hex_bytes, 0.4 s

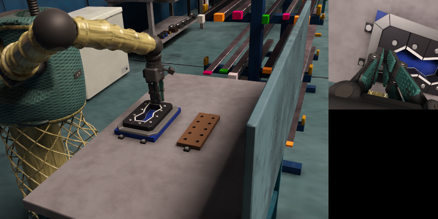R -78 612 1274, 0 100 0, -43 0 -90, 11. Base. Camera 687, -4 47 88, 100 8 0

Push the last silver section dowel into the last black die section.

7FD7FF735805821804C62800800800
